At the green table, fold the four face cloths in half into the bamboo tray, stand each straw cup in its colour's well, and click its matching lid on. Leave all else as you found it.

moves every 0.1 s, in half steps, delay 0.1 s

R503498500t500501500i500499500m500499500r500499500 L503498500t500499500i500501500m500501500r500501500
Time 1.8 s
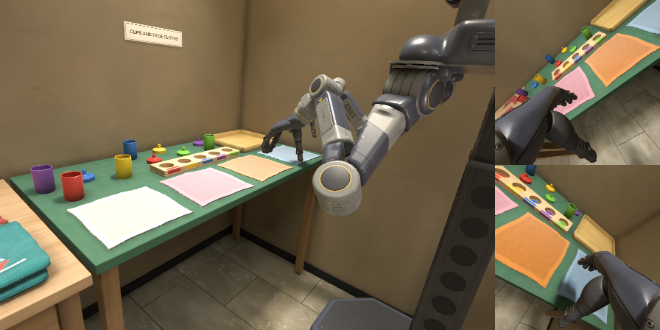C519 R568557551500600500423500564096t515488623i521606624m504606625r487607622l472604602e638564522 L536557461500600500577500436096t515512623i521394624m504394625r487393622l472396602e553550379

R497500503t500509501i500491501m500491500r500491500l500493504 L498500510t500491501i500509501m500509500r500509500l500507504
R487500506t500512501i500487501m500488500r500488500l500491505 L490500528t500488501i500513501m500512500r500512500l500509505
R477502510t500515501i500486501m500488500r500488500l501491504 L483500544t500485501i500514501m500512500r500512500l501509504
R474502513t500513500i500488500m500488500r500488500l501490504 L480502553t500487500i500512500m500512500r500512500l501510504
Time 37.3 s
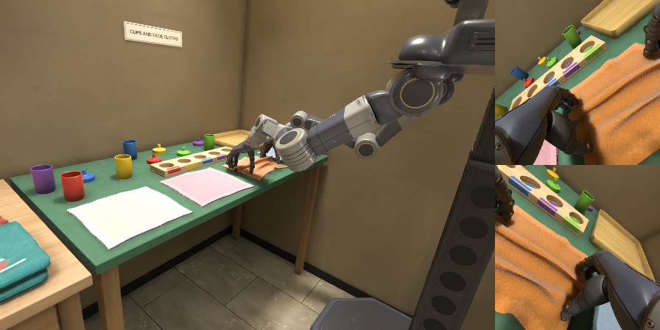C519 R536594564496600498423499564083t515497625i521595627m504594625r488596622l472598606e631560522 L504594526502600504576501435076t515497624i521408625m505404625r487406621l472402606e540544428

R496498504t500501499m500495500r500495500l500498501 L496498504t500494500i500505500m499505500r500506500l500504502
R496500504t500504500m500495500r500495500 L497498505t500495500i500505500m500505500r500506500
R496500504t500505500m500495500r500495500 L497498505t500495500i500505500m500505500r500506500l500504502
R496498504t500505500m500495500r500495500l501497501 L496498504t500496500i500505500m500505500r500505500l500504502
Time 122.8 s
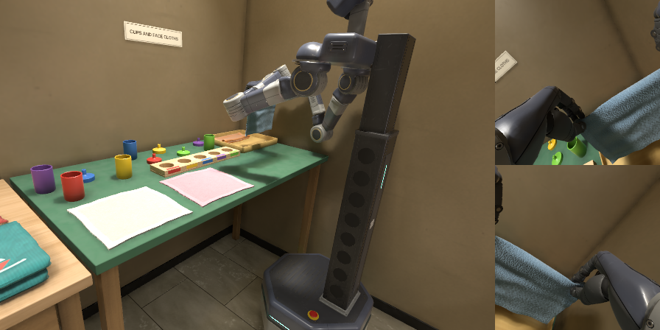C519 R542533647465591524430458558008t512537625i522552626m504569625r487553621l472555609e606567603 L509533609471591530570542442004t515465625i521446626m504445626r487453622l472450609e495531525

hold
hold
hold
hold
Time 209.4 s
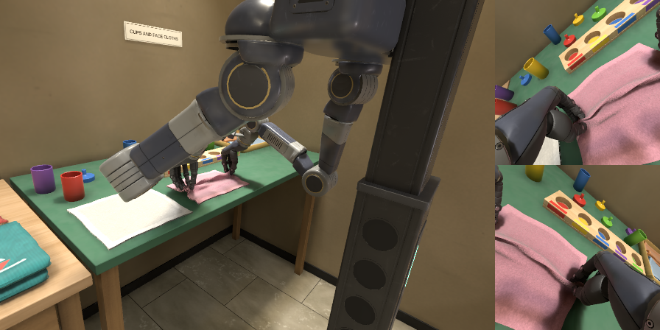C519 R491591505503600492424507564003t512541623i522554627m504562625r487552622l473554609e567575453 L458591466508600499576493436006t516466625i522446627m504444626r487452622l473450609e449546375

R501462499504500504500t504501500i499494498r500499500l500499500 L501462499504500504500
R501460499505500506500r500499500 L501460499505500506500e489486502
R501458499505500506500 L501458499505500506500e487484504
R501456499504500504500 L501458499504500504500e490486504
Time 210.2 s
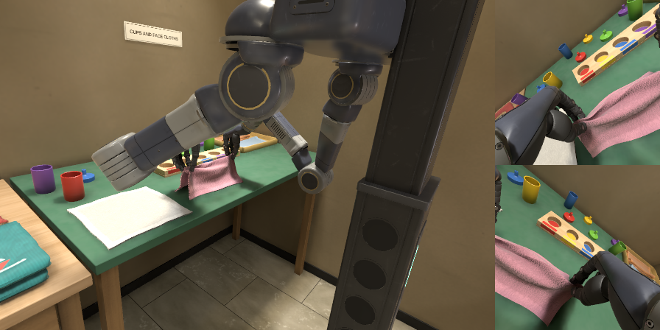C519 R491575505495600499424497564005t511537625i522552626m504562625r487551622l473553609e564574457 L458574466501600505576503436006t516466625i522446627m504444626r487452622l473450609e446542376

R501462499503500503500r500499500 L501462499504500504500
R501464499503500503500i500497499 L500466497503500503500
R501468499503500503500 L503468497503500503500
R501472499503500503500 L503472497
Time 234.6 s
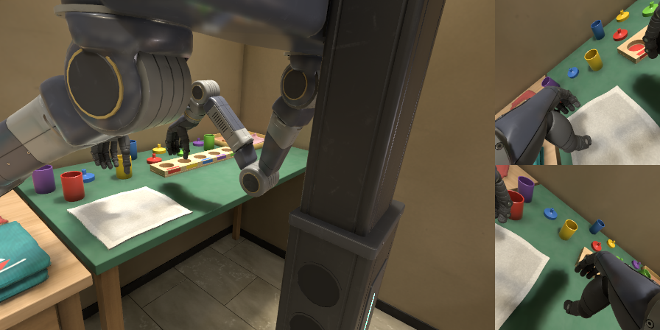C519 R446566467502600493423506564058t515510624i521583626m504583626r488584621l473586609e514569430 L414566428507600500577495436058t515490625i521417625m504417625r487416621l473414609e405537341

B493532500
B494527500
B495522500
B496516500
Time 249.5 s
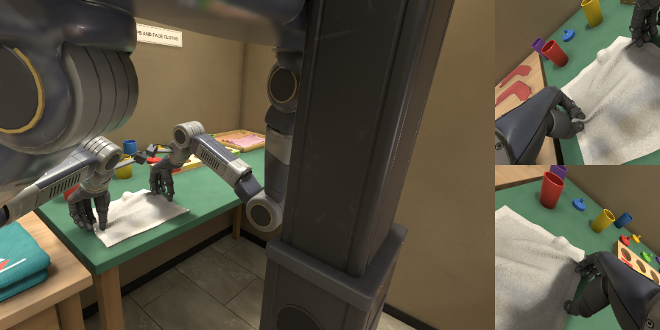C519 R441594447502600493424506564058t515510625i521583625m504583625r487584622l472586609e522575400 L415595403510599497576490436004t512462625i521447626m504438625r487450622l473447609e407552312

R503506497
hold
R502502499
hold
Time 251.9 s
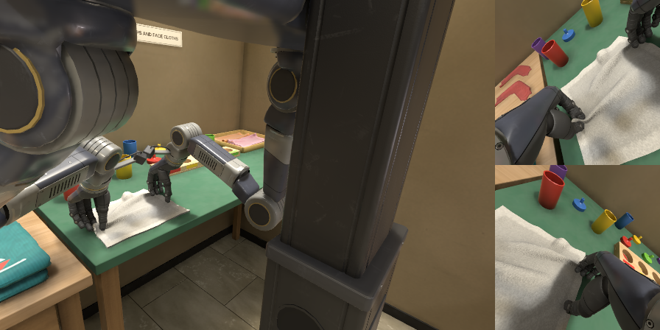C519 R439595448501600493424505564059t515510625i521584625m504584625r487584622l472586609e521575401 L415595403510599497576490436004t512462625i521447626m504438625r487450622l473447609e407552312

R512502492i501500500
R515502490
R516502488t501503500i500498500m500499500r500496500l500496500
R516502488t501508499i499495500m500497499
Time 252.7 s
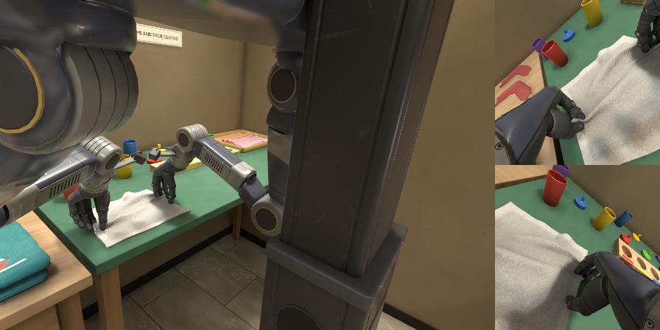C519 R445595445501600494424505564047t516520624i521579625m504585625r487579622l472581609e526576396 L415595403510599497576490436004t512462625i521447626m504438625r487450622l473447609e407552312

R514502488t500499500m500494500r500496500
R512502492t500498500i500498500r500497500l500498500
R510500494l500498500
hold
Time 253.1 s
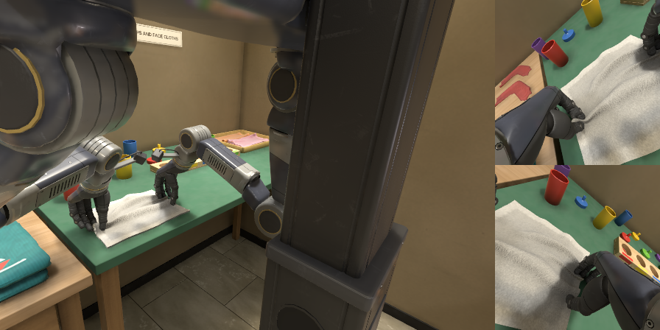C519 R447595443501600494424505564046t515519624i521578625m504581625r487574622l472576609e527576395 L415595403510599497576490436004t512462625i521447626m504438625r487450622l473447609e407552312

R503502497r500499500
hold
Rt500499500
Rt500502500i500497500m500497500
R500502497500500500500t501515498i500491499m500494499
Rt502529492i500484497m500490498
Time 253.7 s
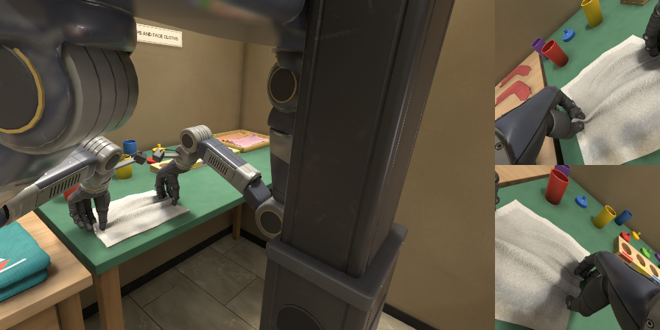C519 R447595443501600493424505564046t515518624i521577625m504580625r487573622l472575609e527576395 L415595403510599497576490436004t512462625i521447626m504438625r487450622l473447609e407552312

R500502497501500502500t503537486i500478494m500486497r500498500l500498500
Rt503528488i499481495m500486498r500495500l500495500
Rt502517493i499485496m500489498r500493500l500493500
Rt502515493i499483495m500491498r500493500l500493500
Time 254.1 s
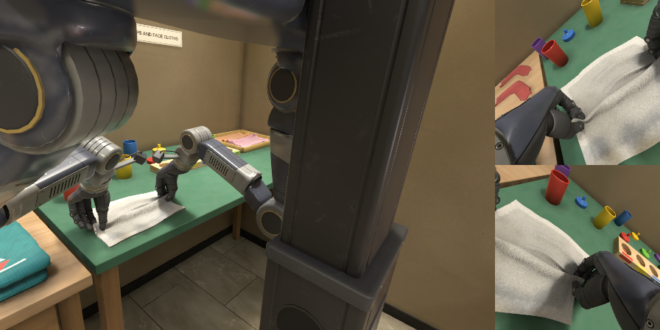C519 R447595443500600494424504564004t517547617i521565624m504567623r487569622l472571609e528576394 L415595403510599497576490436004t512462625i521447626m504438625r487450622l473447609e407552312

Rt502517492i500481494m500491498r500493500l500493500
Rt503518491i500480493m500491498
R502502499501500502500t503519490i499480493m501490497r500496500l500496500
Rt502520489i498479492m501490497r500497500l500497500
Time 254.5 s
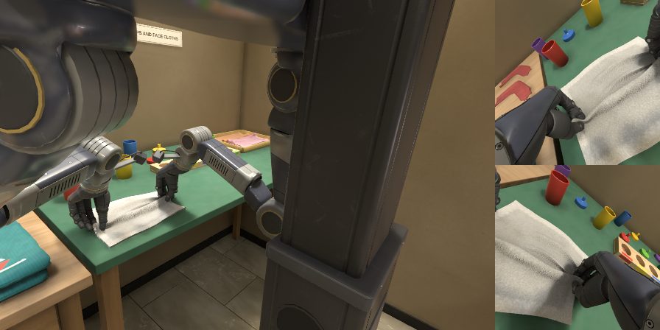C519 R447595443500600494424504564002t517547618i522564625m504564624r487562622l472564609e528576394 L415595403510599497576490436004t512462625i521447626m504438625r487450622l473447609e407552312

Ri499478492r500497500
Rt503521489m500490497l500498500
Ri499477491r500498500
R502504499501500502500t502522488m500490496l501498500
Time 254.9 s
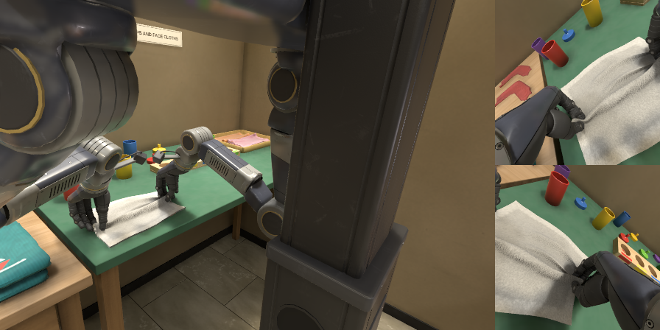C519 R447595443500600495424503564000t518547619i523563625m504561624r487558622l472560609e528576394 L415595403510599497576490436004t512462625i521447626m504438625r487450622l473447609e407552312

Rt502523487i497477491m501490496r500498500l501498500
hold
Rl500499500
Rt503523488r500499500l500499500
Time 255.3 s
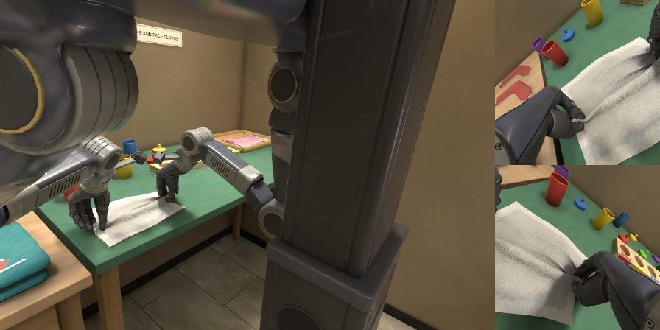C519 R447595442499600496423502564000t517547619i520563626m504561624r487556622l473558609e529576393 L415595403510599497576490436004t512462625i521447626m504438625r487450622l473447609e407552312

Rt503522488
Rt503521489i500477491
Rt502520490i500478492m501491497l500499500
Rt502519490r500499500
Rt501519490i498479492
Rt501518491l500499500
Rt501516493i498481493
Rt500515493m500492497
R502504499t500514494i499482494r500499500
R502500499t500513494 L500494500
R502492499t500513495i499483494 L500486500501500502500
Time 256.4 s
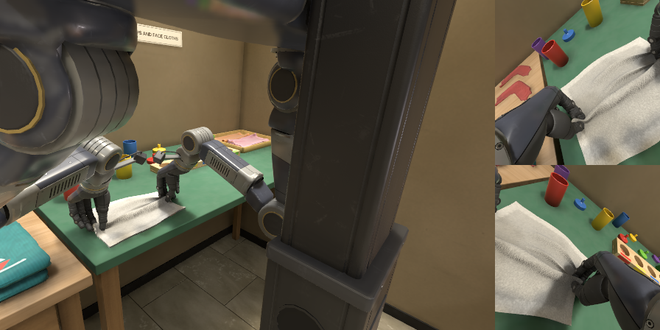C519 R447595443499600496424502564000t518546620i522563626m504560625r487554622l473556609e529576393 L415595403510599497576490436004t512462625i521447626m504438625r487450622l473447609e406552313

R500486500t500512495m500493497 L503480500503500503500
R500478500 L502478499
R502474499497500500500t500510496i498484495l500499500 L502474499503500503500
R502474499t500509496i499485495 L502472499
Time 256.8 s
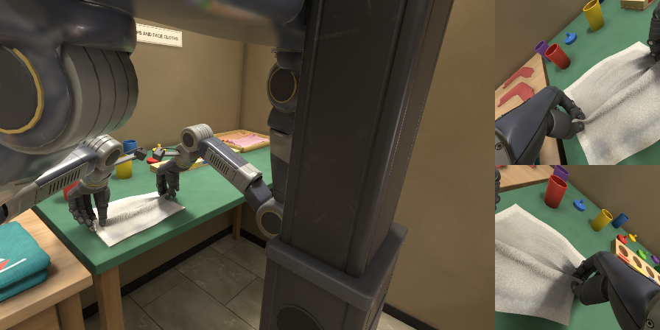C519 R447591443499600495424502564000t517546621i522562626m504560625r487554622l473556609e527576395 L415591403509600498576492436005t512462625i521447626m504438625r487450622l473447609e406551313

R503474500i499485495m501494498r500499500 L502474499503500503500
R502478499t500508497i499486495 L503478500
R500480500 L503480500
R502484499499500498500t499507498m500495498 L502484499501498502500
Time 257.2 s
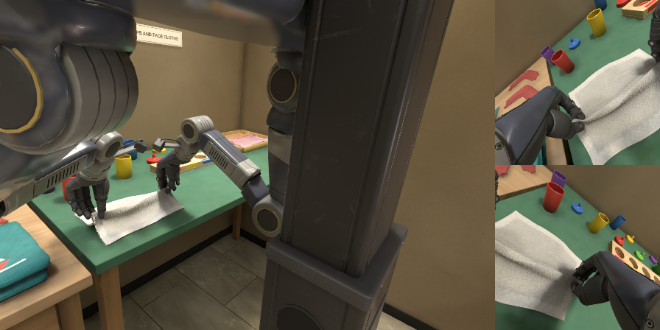C519 R447587443499600494424503564000t517545621i522562627m504559626r487553622l472555609e525576397 L415586403507600500576494435005t512462625i521447626m504438625r487450622l473447609e405550313

R502490499i499487496
Rt499506498
Ri499488496 L502498499
Rt499505498i499489496r500499500l500499500
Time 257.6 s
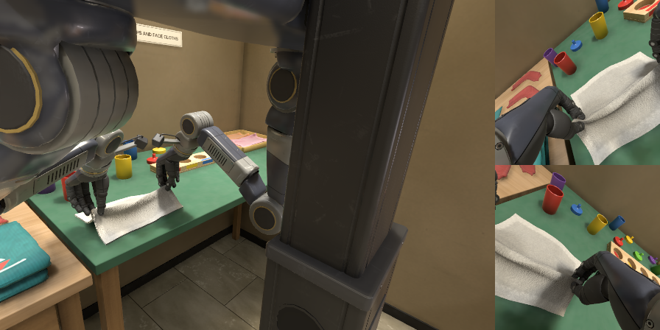C519 R447585442500600494424504564000t517545622i521561627m504559626r487553622l472555609e524576398 L415584403507600500577495436005t512462625i521447626m504438625r487450622l473447609e405550314

Rt499504499
Rt499503499i499490497m500496498
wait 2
Rt500503499m501497499
R502500499i500492497 L502500499
R500506500t500503499 L500506500
R498514504499500498500 L498514501e497498500
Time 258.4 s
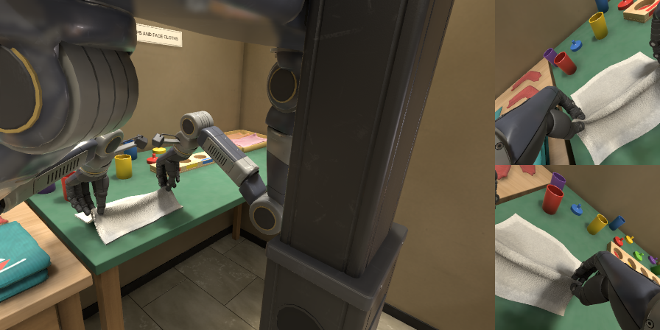C519 R447585443500600494424504564002t516542623i521559626m504558626r487552622l472554609e524576398 L415584403507600500577495436005t512462625i521447626m504438625r487450622l473447609e405550314

R497518505i499493498 L497520503499500498500
R495522504499500498500 L497524503
R497520503497500497500 L500524503
R497516503 L498518501
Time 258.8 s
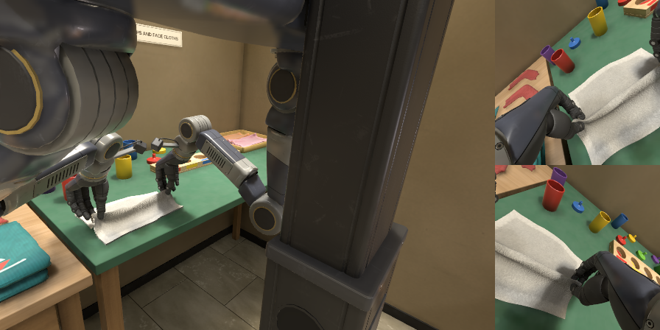C519 R446589444501600493424506564002t516542623i521559626m504558626r487552622l472554609e524576398 L414588404508600499577494436005t512462625i521447626m504438625r487450622l473447609e405550314

R498508501 L498510501499500498500
R502504499
Rt500503499
hold
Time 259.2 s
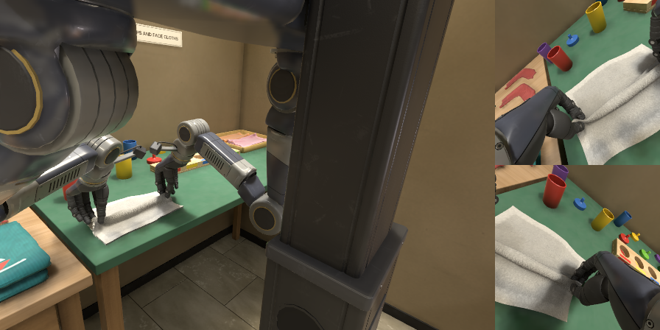C519 R445591444502600492424507564002t516542623i521559626m504558626r487552622l472554609e524576398 L414591404508600499577493436005t512462625i521447626m504438625r487450622l473447609e406551314

Ri500494498m500498499
Rt499496501i500500499m500504500r500507501l499506502 Lt503503500i500497501m500495501r500493501l498494502
R500498500500500497500t499482502i500513500m500515500r500515501l498518502 Lt503516500i500482501m500486501r499479502l498481502
Rt499472501i499520500m500522500r500526500l501526500 Lt503525499i500474500m500481500r499469500l500472500
R502498499499500498500t500475501i500522500m500516500r500525499l501522499 L500498500499500498500t501523499i500474498m500485500r501477499l501478499
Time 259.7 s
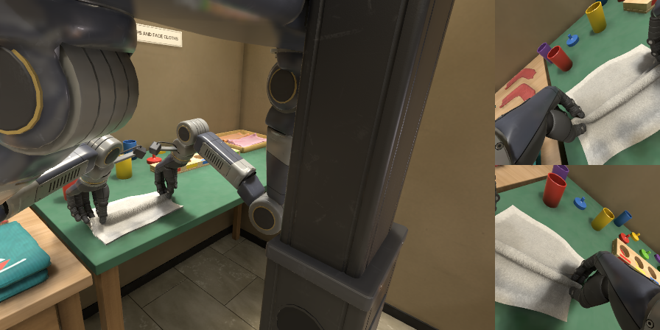C519 R445591444504600492424508564031t515525625i521570626m504572626r487567623l471571611e523576399 L414591404508600499577493436033t515476625i521432627m504425626r486430623l471429611e406551314

R502498499t500485500m500512500l501513499 Ll501487499
R500498500499500498500l501507499 L500498500499500498500m500497500r501495499l501493499
L500498500499500498500
R502498499499500498500 L500498500499500498500
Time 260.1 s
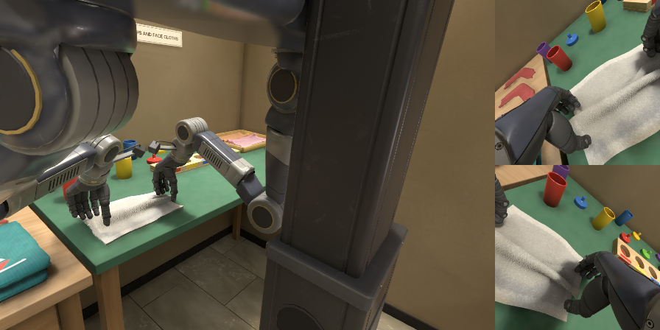C519 R445591444504599491424509564058t515511625i521583626m504583626r487584622l473586609e522576400 L414591405510599497576491436058t515490624i521417625m504417626r488417622l472415610e405550314

L500498500499500498500
R501498502499500498500
hold
R502498499 L502498499
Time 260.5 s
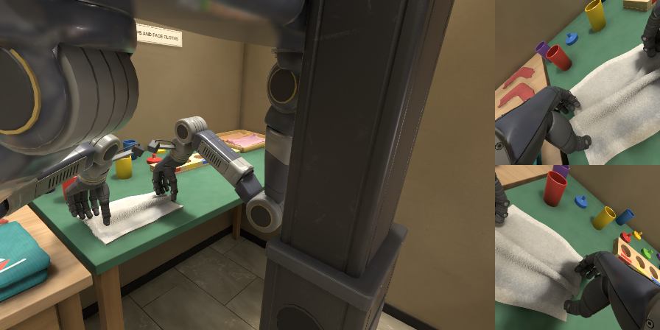C519 R445591444506599490424511564058t515510625i521583626m504584626r487584622l473586609e522576400 L414591405510599497576490436059t515490624i521416625m504417625r487416622l472414609e405550315

hold
hold
R498490501497500497500 L498490501497500497500
R495482504495500494500 L495480504495500494500
R492480507493500492500 L491478508493500492500
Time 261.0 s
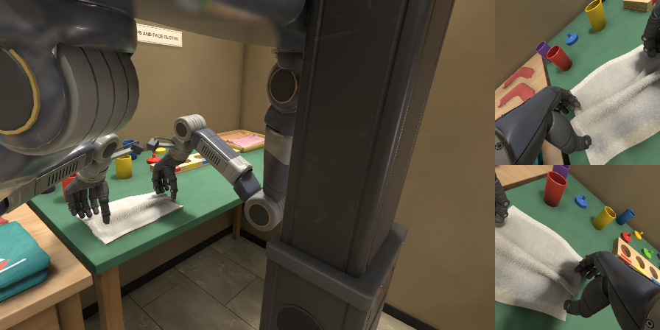C519 R445589445508599488424514564058t515510625i521583626m504584626r487584622l473586609e519575403 L413588405513599495576487436059t515490624i521416625m504417625r487416622l472414609e404549316

R491482508493500492500 L489482509492500491500
R489488509493500492500 L486488512492502491500
R489494509493500492500 L485496513493500492500
R488500511493500492500 L482500516495500494500
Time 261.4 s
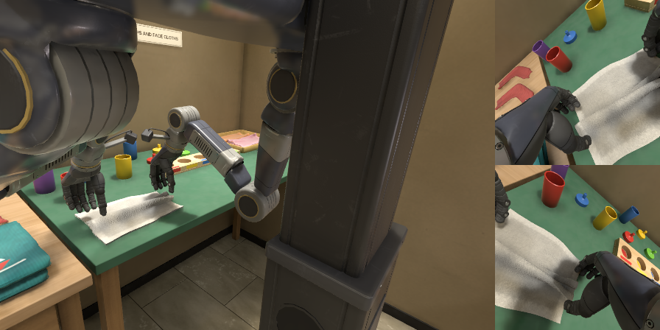C519 R443586447514598483425522563058t515510625i521583626m504584626r487584622l473586609e513573409 L410586408519598489575478437059t515490624i521416625m504417625r487416622l472414609e402546321

R488502511495500494500 L480504517496500495500e493484517
R489504509497500497500 L482506516497500497500
R491506508499500498500 L485506510499500498500
hold
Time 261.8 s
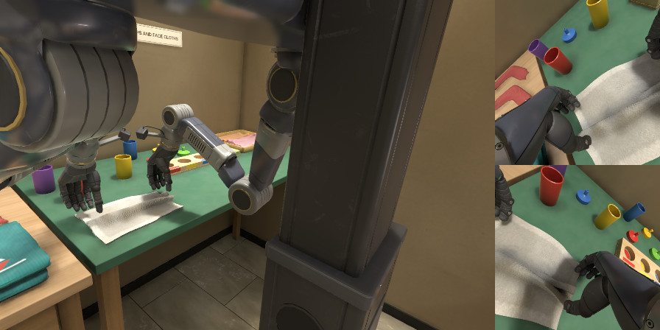C519 R440588449517596480426526562058t515510625i521583626m504584626r487584622l473586609e510571412 L406587411522597487574475438059t515490624i521416625m504417625r487416622l472414609e401543324

R500500500 L500500500500500500500
hold
L502498499
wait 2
R500506497 L502506499
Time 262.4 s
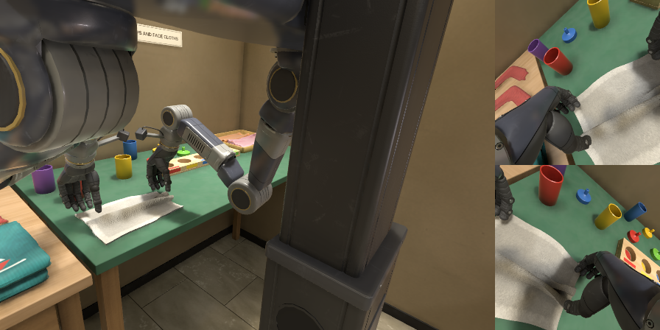C519 R440588449517596480426526562058t515510625i521583626m504584626r487584622l473586609e510571412 L406587411522597486574474438059t515490624i521416625m504417625r487416622l472414609e401543324

R500512497 L502512499
R500516497 L503516500
R499518498 L503520500
R500518497 L502518499
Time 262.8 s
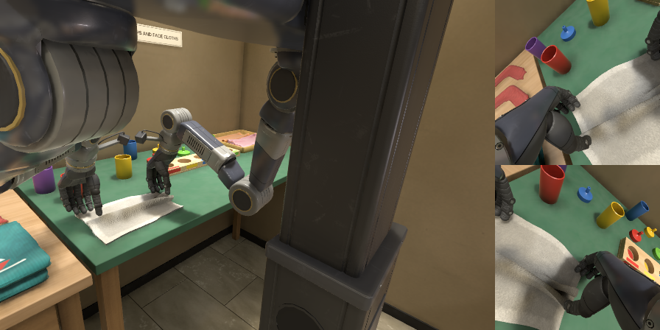C519 R439591449517596480426526562058t515510625i521583626m504584626r487584622l473586609e510571411 L406590411522597486574474438059t515490624i521416625m504417625r487416622l472414609e402544324

R500514497 L502514499
hold
R502502499
L502500499
hold
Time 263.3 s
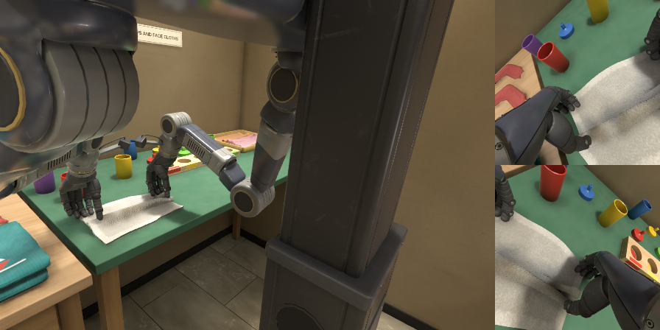C519 R439593449517597480426526562058t515510625i521583625m504583625r487584622l473586609e511572410 L406593411522597487574475438059t515490624i521416625m504417625r487416622l472414609e403546324

L500500500
R497502503 L498500501
R492502507m500501500 L495500504
R489500509 L492500507
R486500512i500503500 L491500508
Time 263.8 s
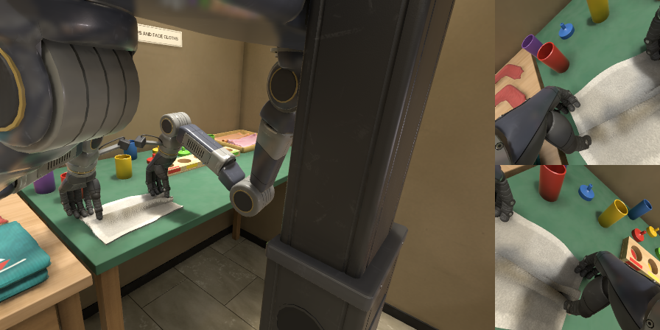C519 R438593450517596480426526562056t515510625i521581625m504581625r487584622l473586609e510571411 L405593412522597487574475438058t515490624i521417625m504418625r487416622l472414609e403545325

R485500513i500504500 L491500508
R485500513m500504501 L491498508i499500500
R483500515i500505500 L489498509m500498500
R482500516 L489500509
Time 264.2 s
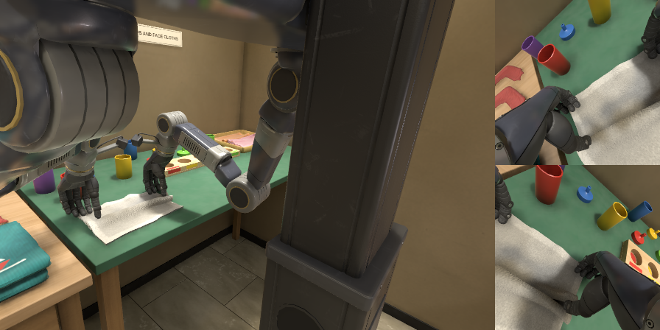C519 R435593452517596480426526562057t515510625i521582625m504582625r487584622l473586609e507569414 L403593414522597486574474438057t515490624i521417625m504418625r487416622l472414609e403544326

R480500517m499504501 L489500509i500499500m499497500
R482500519m499504500 L487500509i501499500
R482500519i500504500m500505500 L487500509
R480500517m500505500 L488500511e494488511
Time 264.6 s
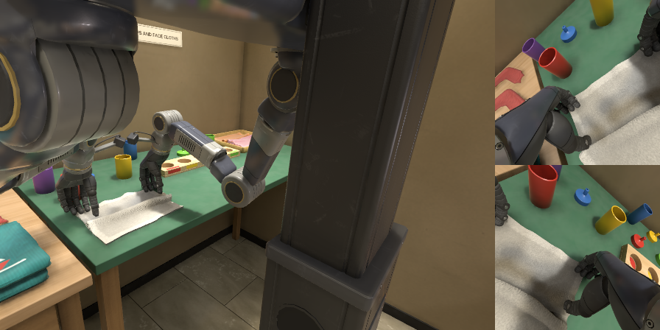C519 R431593456517596480426526562058t515510625i521583625m504582625r487584622l473586609e504567417 L400593416522597486574474438058t515490624i521417625m503417625r487416622l472414609e403543328

R480500517 L488500511
R480500517 L488498511m500498501
R480502517i500504500 L488500511i500499500m501498501
R482500516 L489500509
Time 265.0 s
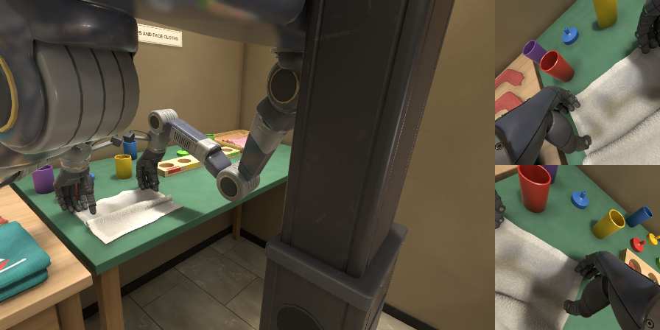C519 R426593460517596480426526562058t515510625i521583625m504584625r487584622l473586609e500565420 L397593419522597486574474438058t515490624i521417625m503417625r487416622l472414609e402541330

R483500515 L489500509
R483502515m500503501 L489500509
R485502513 L491500508m500497500
R486500512 L492500507
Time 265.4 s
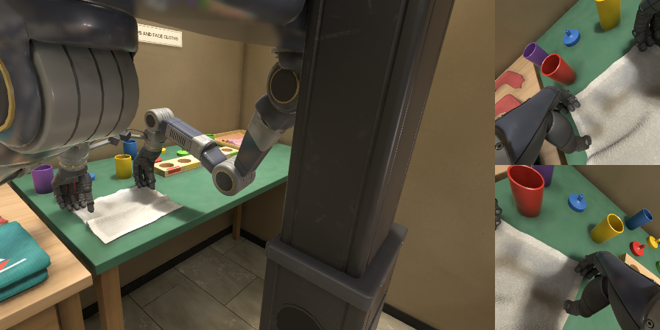C519 R422593463517596480426526562058t515510625i521583625m504583625r487584622l473586609e497562422 L395593421522597486574474438058t515490624i521417625m504417625r487416622l472414609e402540332

R489502509 L492500507m500497500
R491500508 L494500505
hold
R498502501
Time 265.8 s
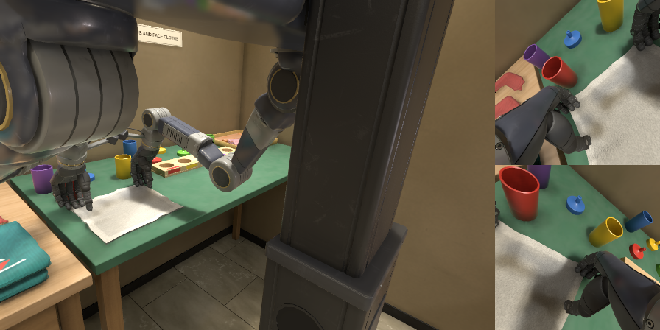C519 R420593465517596480426526562059t515510625i521584625m504583625r487584622l473586609e495561423 L393593422522597486574474438058t515490624i521417625m504417625r487416622l472414609e402540333

Ri500502500
hold
R503500500 L500498500m499497501
R504492499501500502500i500502500m500505501 L503492497501500502500
R506486495503500503500 L505484496503500503500
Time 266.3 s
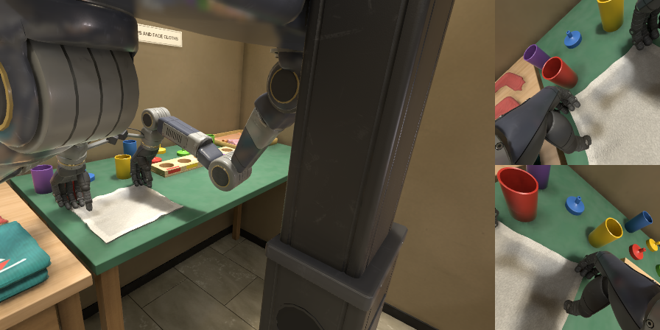C519 R420593465517597480426526562059t515510625i521585625m504583625r487584622l473586609e496561423 L393593422522597487574475438059t515490624i521417625m504415626r487416622l472414609e402540333

R509486492504500505500i500499500 L506484492504500505500m500501500
R514490488505500506500i500498500m500498500 L512488489505500506500
R519494486505500506500i500498500m500496499 L515496487505500506500m501503499
R523496480505500506500 L518498484505500506500
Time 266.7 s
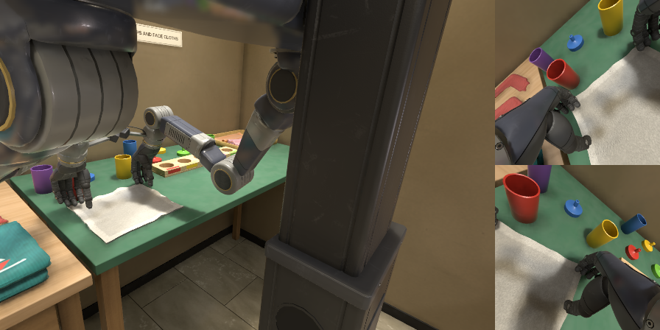C519 R421591464514598483425521563061t515510625i521585625m504587626r487584622l473586609e498563421 L394590421519598489575479437059t515490624i521417625m504415626r487416622l472414609e401541331

R527498476505500506500i500499500 L520498483505500506500
R530500474505500506500 L523498480505500506500e500508479
R531500475505500506500 L524500479505500506500
R530498476505500506500 L524500479505500506500
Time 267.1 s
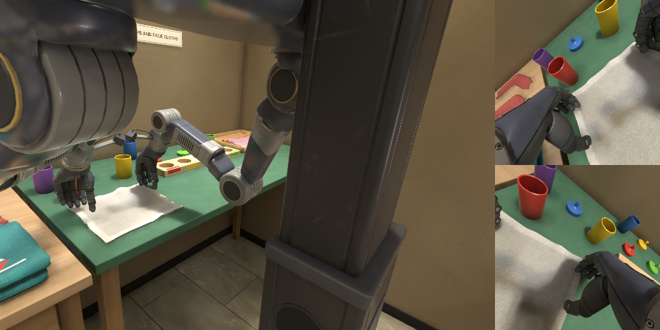C519 R427591460509599487425515564058t515510625i521583625m504584625r487584622l473586609e505568416 L398590418514599493576485436058t515490624i521417625m504417625r487416622l472414609e402543326

R527500479505500506500 L521500482505500506500
R521502482505500506500 L518502484507500508500
R515510487505500506500 L515512487505500506500
R511518491504500505500 L511518491504500505500
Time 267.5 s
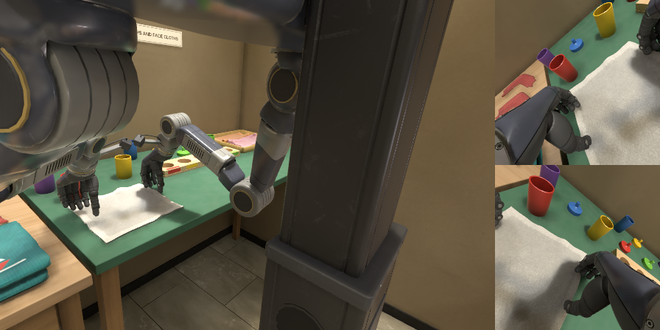C519 R432591455504600491424509565058t515510625i521583625m504584625r487584622l473586609e512572410 L402590414509600498576492436058t515490624i521417625m504417625r487416622l472414609e403547320

R506518495503500503500 L506520495
R502516499 L503516497
L502510499
R502502499
